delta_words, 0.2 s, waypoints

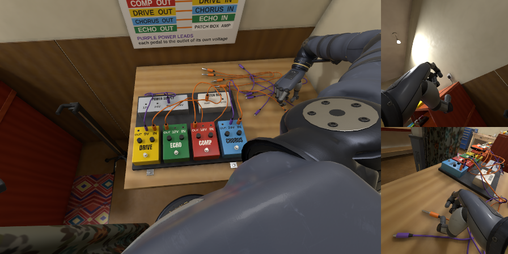R 402 558 423, 20 89 -40, -89 0 -46, 14, tips 18 27 106, 17 67 107, 6 44 74, -10 40 66, -21 39 60. L -505 302 155, -50 51 71, 29 86 -41, 33, tips 16 -14 110, 15 -80 110, 6 -43 74, -10 -40 66, -21 -39 60. Base. Head -35 60. Camera 597, 0 87 49, 100 0 0

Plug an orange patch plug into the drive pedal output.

R right 13 down 37 near 23 cw 2 close 1t500500500m500500500r500500499l500500500 L right 1 close 1t500500500i500500500m500500500r500500499l500500500 B500500500 E501500
